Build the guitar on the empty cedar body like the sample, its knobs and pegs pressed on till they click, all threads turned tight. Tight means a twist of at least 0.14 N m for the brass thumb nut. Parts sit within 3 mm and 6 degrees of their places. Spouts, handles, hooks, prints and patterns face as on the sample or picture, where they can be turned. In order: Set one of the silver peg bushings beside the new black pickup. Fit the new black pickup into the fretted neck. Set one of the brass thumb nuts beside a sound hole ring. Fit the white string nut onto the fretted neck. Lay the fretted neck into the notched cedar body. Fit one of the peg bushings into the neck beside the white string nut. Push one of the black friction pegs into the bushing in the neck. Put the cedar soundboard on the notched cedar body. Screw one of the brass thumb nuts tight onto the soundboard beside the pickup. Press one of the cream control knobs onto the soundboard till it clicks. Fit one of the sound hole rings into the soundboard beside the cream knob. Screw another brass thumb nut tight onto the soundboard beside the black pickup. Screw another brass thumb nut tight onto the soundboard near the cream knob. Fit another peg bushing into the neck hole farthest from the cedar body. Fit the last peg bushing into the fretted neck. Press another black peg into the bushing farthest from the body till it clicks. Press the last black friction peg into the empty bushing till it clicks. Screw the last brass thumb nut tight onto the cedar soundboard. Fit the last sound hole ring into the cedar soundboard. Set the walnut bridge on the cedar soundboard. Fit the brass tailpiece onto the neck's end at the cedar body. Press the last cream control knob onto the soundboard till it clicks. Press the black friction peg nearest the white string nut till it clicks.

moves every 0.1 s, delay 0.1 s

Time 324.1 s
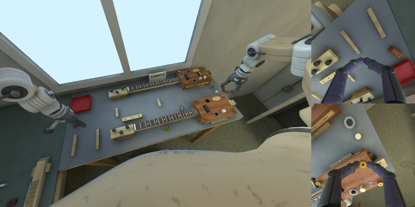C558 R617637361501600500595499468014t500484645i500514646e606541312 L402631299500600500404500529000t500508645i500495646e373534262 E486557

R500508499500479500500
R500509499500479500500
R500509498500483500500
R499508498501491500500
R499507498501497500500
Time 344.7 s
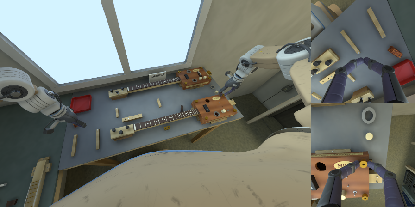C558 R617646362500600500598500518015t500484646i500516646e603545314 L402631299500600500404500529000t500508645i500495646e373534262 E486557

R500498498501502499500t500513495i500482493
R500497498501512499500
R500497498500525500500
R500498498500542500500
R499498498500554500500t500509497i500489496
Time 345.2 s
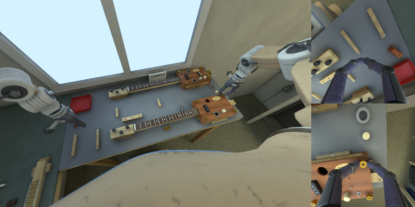C558 R617646362500600500600500493013t500485646i500515646e603547314 L402631299500600500404500529000t500508645i500495646e373534262 E486557

R499498498500559500500t500507497i500490497
R499498498500559500500t500509497i500488496
R499498498500559500500t500511496i500486495
R499498497500559500500t500512495i500484493e486514505
R500498497500560500500t500513494i500482492 Li500504499
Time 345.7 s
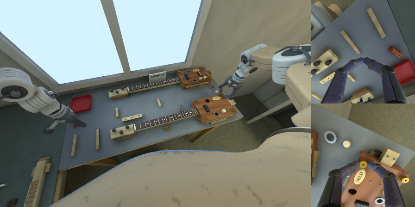C558 R617646362500600500550500414014t500485646i500515646e601551314 L402631299500600500404500529000t500508645i500495646e373534262 E486557

R499498497500560500500
R499498497500560499500t500512495
R499498496500560499500
R499498496500560500500
R499498497500560500500
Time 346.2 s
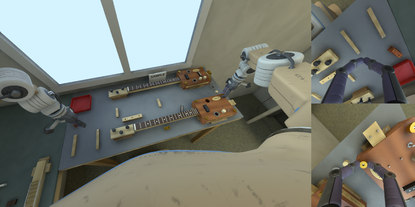C558 R618646362500600500446500416013t500486646i500515646e594556316 L402631299500600500404500529000t500508645i500495646e373535262 E486557

R499498497500559500500
R498498497500559500500
R498498497500559500500e502499500
R498498497500560500500
R499497497500561500500e501499500
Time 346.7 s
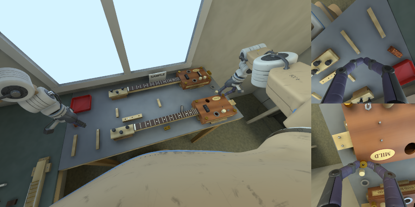C558 R618646362500600500402500521013t500485646i500515646e593557317 L402631299500600500404500529000t500508645i500495646e373534262 E486557

R499497497500560500500e501499500
R498498497501561500500e500500500
R498498497501560500500
R499498497500559500500
R499498497500560500500
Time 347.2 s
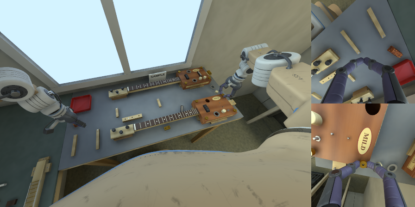C558 R617646362500600500465500593013t500485646i500515646e593557317 L402631299500600500404500529000t500508645i500495646e373534262 E486557

R499498497500561500500e502499500
R499498497500558500500
R499498497500547500500e502499499
R499498497501534500500t500509496i500487495e502499500
R499497497501517500500t500503499i500495499
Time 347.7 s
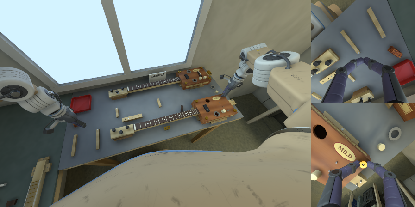C558 R617646362500600500566500575013t500485646i500515646e594556317 L402631299500600500404500529000t500508645i500495646e373534262 E486557

R499497497500503500500t500499500i500501500
R499498497500488500500t500497500i500503500
R499498497500476500500t500497500i500504500
R499498497500461500500
R499497497500448500500i500501500 Li500503498
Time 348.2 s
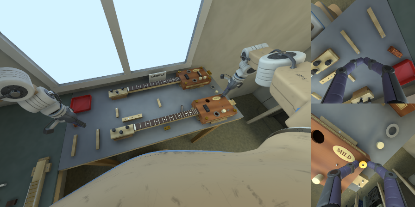C558 R617646362500600500560500580019t500482646i500518646e595555316 L402631299500600500404500529000t500508645i500495646e373534262 E486557

R499497497500441500500
R499498496501440500500t500499500i500501500
R498498496501440500500t500498500
R499497497500440500500
R499497498500440500500
